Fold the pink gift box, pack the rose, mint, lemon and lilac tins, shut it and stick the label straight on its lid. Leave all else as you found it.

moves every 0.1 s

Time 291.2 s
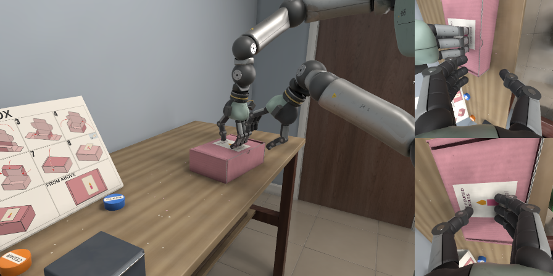C518 R520577500487599511575517436039t500471645i523528646m500528646r477528646e573469538 L541564471457583535564556447060t500539645i523462647m500462646r477462647e601540371

R511497504
R519492507
R517495503
R511503498
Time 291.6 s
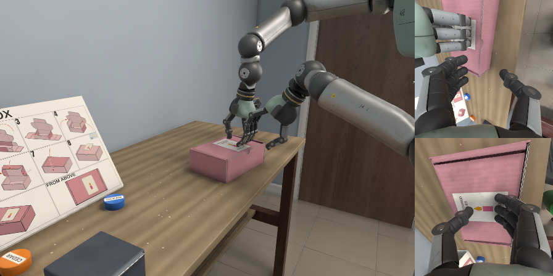C518 R526576501487599511575517436039t500471645i523528646m500528646r477528647e576468543 L541564471457583535564556447060t500539645i523462647m500462646r477462647e601540371

R506507497
R501506498
hold
R499502498
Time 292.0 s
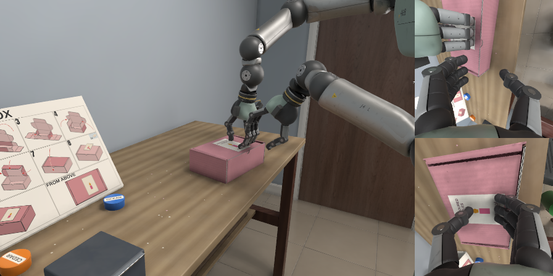C518 R527578501488599511575517436039t500471645i523528646m500527646r477527646e576469542 L541564471457583535564556447060t500539645i523462647m500462646r477462647e601540371

R494496492
R489492487
R492496489
R498503495e497500494
